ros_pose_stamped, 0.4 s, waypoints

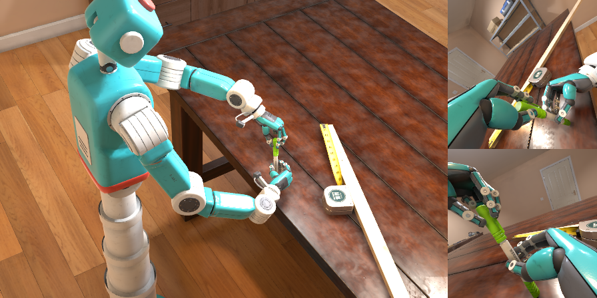R 404 -168 62, 38 91 -15, 91 -35 22, 8, tips 10 17 83, 13 36 82, 3 34 83, -8 33 81, -18 31 73. L 401 -152 126, 1 -33 -94, -64 72 -26, 7, tips 10 -21 82, 16 -37 84, 5 -39 82, -6 -27 40, -14 -26 37. Camera -323 -1016 1199, 39 60 -70, 85 -53 2
right_pose: {position: {x: 0.4043, y: -0.1677, z: 0.0624}, orientation: {x: -0.580, y: -0.489, z: -0.580, w: 0.297}}
right_gripper: {position: 0.0082}
right_thumb: {thumb_x: 0.0102, thumb_y: 0.0172, thumb_z: 0.0825}
right_index: {index_x: 0.0133, index_y: 0.0364, index_z: 0.0824}
right_middle: {middle_x: 0.0032, middle_y: 0.0343, middle_z: 0.0832}
right_ring: {ring_x: -0.0083, ring_y: 0.0327, ring_z: 0.0806}
right_little: {little_x: -0.0182, little_y: 0.0312, little_z: 0.0725}
left_pose: {position: {x: 0.4010, y: -0.1521, z: 0.1262}, orientation: {x: 0.337, y: -0.927, z: 0.159, w: 0.050}}
left_gripper: {position: 0.0074}
left_thumb: {thumb_x: 0.0101, thumb_y: -0.0209, thumb_z: 0.0824}
left_index: {index_x: 0.0162, index_y: -0.0369, index_z: 0.0836}
left_middle: {middle_x: 0.0046, middle_y: -0.0394, middle_z: 0.0825}
left_ring: {ring_x: -0.0063, ring_y: -0.0273, ring_z: 0.0400}
left_little: {little_x: -0.0136, little_y: -0.0259, little_z: 0.0367}

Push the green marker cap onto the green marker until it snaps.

right_gripper: {position: 0.0000}
right_thumb: {thumb_x: 0.0085, thumb_y: 0.0258, thumb_z: 0.0805}
right_index: {index_x: 0.0132, index_y: 0.0338, index_z: 0.0814}
right_middle: {middle_x: 0.0026, middle_y: 0.0310, middle_z: 0.0822}
right_ring: {ring_x: -0.0086, ring_y: 0.0315, ring_z: 0.0803}
left_pose: {position: {x: 0.4011, y: -0.1535, z: 0.1228}, orientation: {x: 0.338, y: -0.927, z: 0.155, w: 0.053}}
left_gripper: {position: 0.0104}
left_thumb: {thumb_x: 0.0101, thumb_y: -0.0186, thumb_z: 0.0826}
left_index: {index_x: 0.0162, index_y: -0.0393, index_z: 0.0836}
left_middle: {middle_x: 0.0047, middle_y: -0.0415, middle_z: 0.0825}
left_ring: {ring_x: -0.0063, ring_y: -0.0274, ring_z: 0.0398}
left_little: {little_x: -0.0134, little_y: -0.0259, little_z: 0.0367}
